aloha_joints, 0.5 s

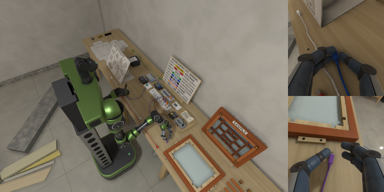R joints 2 -4 123 -32 -84 144, 439 -398 72, -17 -75 -64, -95 -4 30, 22, tips 0 -20 145, 12 19 146, -12 19 146. L joints -7 -28 133 -20 -62 131, 389 321 19, 25 73 -64, 79 -54 -30, 6, tips 0 12 146, 12 -9 147, -12 -13 147. Torso joints 558. Base. Camera -28 -754 1360, 33 52 -79, 85 -53 0
[-0.122, -0.489, 2.319, -0.343, -1.079, 2.283, 0.05, 0.000, 0.012, 0.146, 0.012, -0.009, 0.147, -0.012, -0.013, 0.147, 0.039, -0.070, 2.148, -0.557, -1.464, 2.515, 0.17, 0.000, -0.020, 0.145, 0.012, 0.019, 0.146, -0.012, 0.019, 0.146, 0.558, 0.000, 0.000, 0.000]

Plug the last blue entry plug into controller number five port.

[-0.119, -0.489, 2.317, -0.338, -1.079, 2.281, 0.00, 0.000, -0.013, 0.132, 0.012, 0.011, 0.137, -0.012, 0.008, 0.137, 0.039, -0.070, 2.147, -0.557, -1.464, 2.515, 0.18, 0.000, -0.020, 0.145, 0.012, 0.018, 0.147, -0.012, 0.019, 0.147, 0.558, 0.000, 0.000, 0.000]
